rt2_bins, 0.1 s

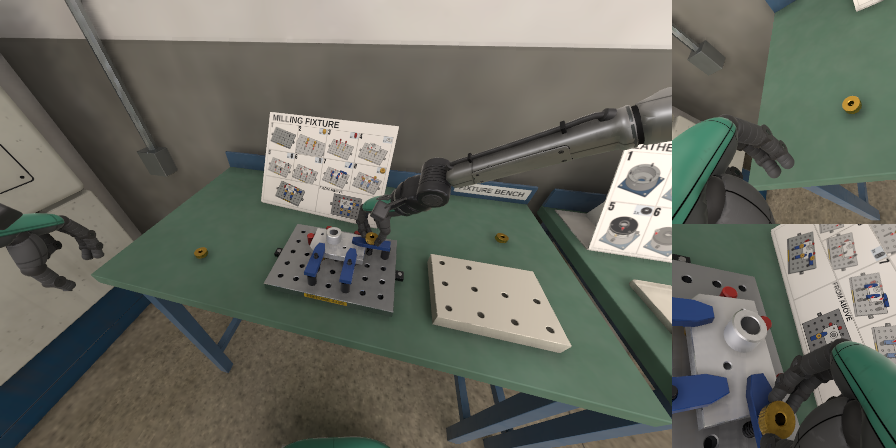R 523 -102 87, -1 0 -100, 83 55 -1, 23, tips 15 27 124, 24 66 125, 6 66 125, -10 42 56, -22 41 51. L 377 422 170, 0 -1 -100, -98 -18 0, 50, tips 15 -15 125, 23 -79 126, 6 -79 125, -10 -40 66, -21 -39 60. Base. Head -2 35. Camera 130 0 472, 75 -2 -66, -3 -100 0

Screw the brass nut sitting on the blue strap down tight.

0 128 128 128 127 128 109 232 128 130 127 128 127 128 128 127 127 128 128 128 128 128 128 128 128 128 128 128 128 123 128 128 128 128 128 128 128 128 128 128 128 128 128 128 128 128 128 128 128 128
